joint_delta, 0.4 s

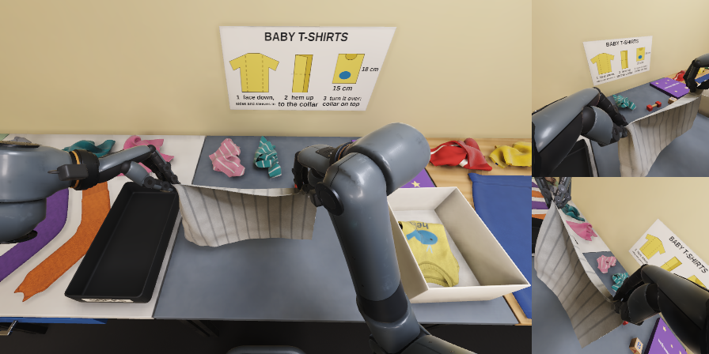R joints 12 6 -26 144 5 -110 12, 436 -86 276, 8 3 -100, 90 42 8, 0, tips 16 45 121, 24 57 124, 6 57 123, -13 53 121. L joints 25 126 -52 143 20 9 112, 432 197 290, -3 -55 -83, -97 20 -10, 0, tips 15 -41 123, 24 -49 124, 6 -48 125, -13 -48 121. Torso joints 686. Base. Head 0 49. Camera 128 0 658, 66 0 -75, 0 -100 0

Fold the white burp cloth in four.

R432508466499470544488500t504523488i499482492m500493497r500501500 L592452335505571517394500t507467483i498519490m500510494r500500500 B500500500 E500500
